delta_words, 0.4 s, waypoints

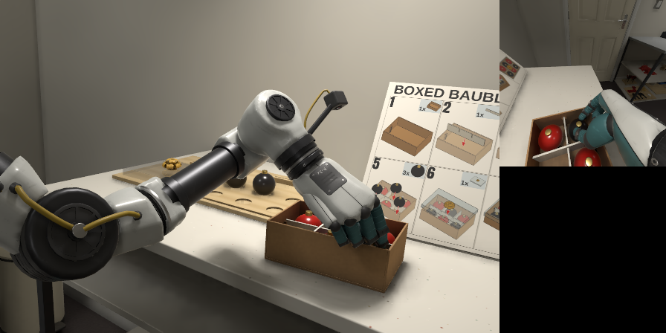R 186 254 611, 48 84 25, 45 0 -89, 9, tips 15 29 124, 15 61 125, 7 45 63, -10 43 56, -22 42 51. Base. Camera 315, 1 25 97, 100 -5 0

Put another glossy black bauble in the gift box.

R up 2 tipaway 0 close 1t500502500i500502500m500499507r500498506l500498505 B500500500
